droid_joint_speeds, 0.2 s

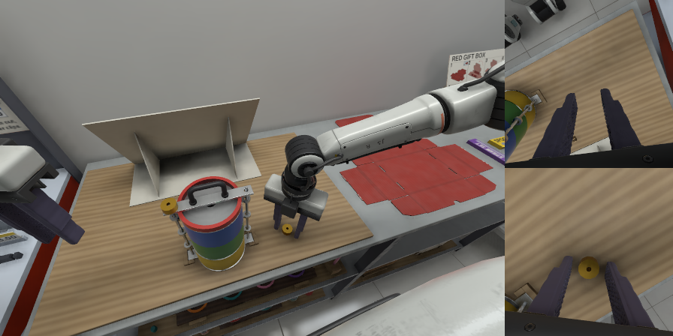R joints 99 49 -122 120 -97 66 -61, 371 -216 27, 0 -1 -100, -74 -67 0, 46. L joints 98 49 -81 113 -79 101 -137, 405 202 225, 0 -1 -100, 39 92 0, 34. Torso joints 362. Base. Head -21 45. Camera 146 -29 533, 66 -25 -71, -36 -93 0

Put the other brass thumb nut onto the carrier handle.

[0.00, 0.00, 0.00, 0.00, 0.00, 0.00, 0.00, 0.92, 0.00, 0.00, 0.00, 0.00, 0.00, 0.00, 0.00, 0.74, 0.000, 0.000, 0.000, 0.00, 0.00, 0.00]
